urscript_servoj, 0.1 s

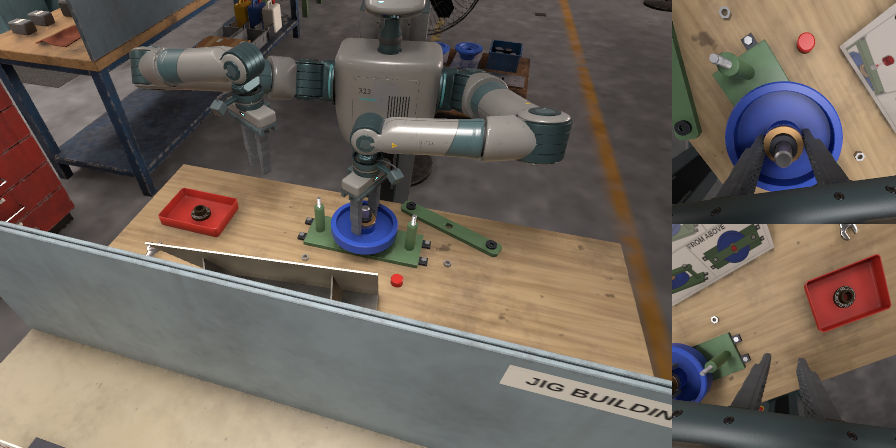R joints 116 57 -85 125 -63 103 -72, 437 -285 183, 0 0 -100, -60 -80 0, 40. L joints 106 16 -94 111 104 -85 -26, 490 -11 72, 0 0 -100, 87 -50 0, 56. Torso joints 573. Base. Camera 1251 55 813, -70 -13 -70, -17 99 -1
servoj([2.0248, 1.0005, -1.4920, 2.1839, -1.0969, 1.7956, -1.2534]) # right
rq_move(175) # right
servoj([1.8503, 0.2841, -1.6379, 1.9368, 1.8227, -1.4868, -0.4571]) # left
rq_move(144) # left
set_torso([0.573])
set_base([0.000, 0.000, 0.0000])

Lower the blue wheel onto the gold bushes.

servoj([1.8488, 0.2822, -1.6387, 1.9366, 1.8218, -1.4864, -0.4557]) # left
rq_move(96) # left
set_base([0.000, 0.000, -0.0003])
